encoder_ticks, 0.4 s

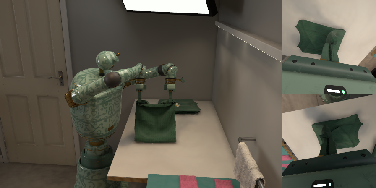R joints 130 -7 -89 93 153 -111 100, 348 99 1072, 5 -7 -100, -57 82 -9, 5. L joints 119 44 -87 97 146 -122 -49, 519 214 1072, 5 -6 -100, 56 -82 8, 6. Torso joints 256. Base. Camera 1361 -1259 1708, -56 76 -33, 81 59 -1
3529,1970,1039,3103,3784,785,3191,5,3397,2549,1053,3149,3708,664,1490,6,256,0,0,2048

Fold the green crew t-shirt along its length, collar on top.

3530,1964,1038,3103,3779,789,3194,7,3396,2555,1053,3155,3707,664,1489,7,256,0,0,2048
